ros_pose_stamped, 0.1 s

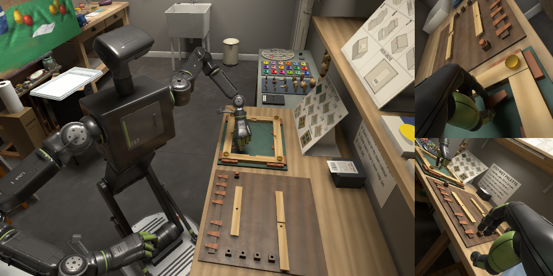R 382 -221 152, 8 50 -86, 14 85 51, 36, tips 15 22 124, 24 72 125, 6 72 125, -10 40 66, -22 39 59. L 192 456 52, 8 4 -100, -75 66 -3, 8, tips 15 -31 125, 15 -65 126, 6 -44 69, -10 -41 61, -22 -40 55. Base. Camera 840 -385 926, -57 54 -61, 70 71 -3
right_pose: {position: {x: 0.3816, y: -0.2212, z: 0.1525}, orientation: {x: 0.076, y: 0.962, z: 0.262, w: 0.019}}
right_gripper: {position: 0.0357}
right_thumb: {thumb_x: 0.0151, thumb_y: 0.0216, thumb_z: 0.1240}
right_index: {index_x: 0.0237, index_y: 0.0725, index_z: 0.1251}
right_middle: {middle_x: 0.0060, middle_y: 0.0722, middle_z: 0.1252}
right_ring: {ring_x: -0.0100, ring_y: 0.0402, ring_z: 0.0657}
right_little: {little_x: -0.0217, little_y: 0.0389, little_z: 0.0593}
left_pose: {position: {x: 0.1923, y: 0.4561, z: 0.0524}, orientation: {x: -0.410, y: 0.911, z: 0.002, w: 0.043}}
left_gripper: {position: 0.0083}
left_thumb: {thumb_x: 0.0149, thumb_y: -0.0308, thumb_z: 0.1245}
left_index: {index_x: 0.0152, index_y: -0.0645, index_z: 0.1258}
left_middle: {middle_x: 0.0065, middle_y: -0.0437, middle_z: 0.0687}
left_ring: {ring_x: -0.0097, ring_y: -0.0409, ring_z: 0.0606}
left_little: {little_x: -0.0215, little_y: -0.0397, little_z: 0.0549}
base: {forward: 0.0000, left: 0.0000, turn_left: 0.000}

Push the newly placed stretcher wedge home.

right_pose: {position: {x: 0.3821, y: -0.2212, z: 0.1522}, orientation: {x: 0.076, y: 0.962, z: 0.262, w: 0.019}}
right_gripper: {position: 0.0356}
right_thumb: {thumb_x: 0.0150, thumb_y: 0.0217, thumb_z: 0.1240}
right_index: {index_x: 0.0237, index_y: 0.0727, index_z: 0.1251}
right_middle: {middle_x: 0.0060, middle_y: 0.0729, middle_z: 0.1252}
right_ring: {ring_x: -0.0100, ring_y: 0.0403, ring_z: 0.0658}
right_little: {little_x: -0.0214, little_y: 0.0389, little_z: 0.0594}
left_pose: {position: {x: 0.1918, y: 0.4579, z: 0.0366}, orientation: {x: -0.409, y: 0.911, z: 0.004, w: 0.042}}
left_gripper: {position: 0.0000}
left_thumb: {thumb_x: 0.0158, thumb_y: -0.0370, thumb_z: 0.1229}
left_index: {index_x: 0.0158, index_y: -0.0596, index_z: 0.1241}
left_middle: {middle_x: 0.0064, middle_y: -0.0436, middle_z: 0.0689}
left_ring: {ring_x: -0.0098, ring_y: -0.0406, ring_z: 0.0608}
left_little: {little_x: -0.0213, little_y: -0.0396, little_z: 0.0548}
base: {forward: 0.0001, left: -0.0001, turn_left: 0.000}
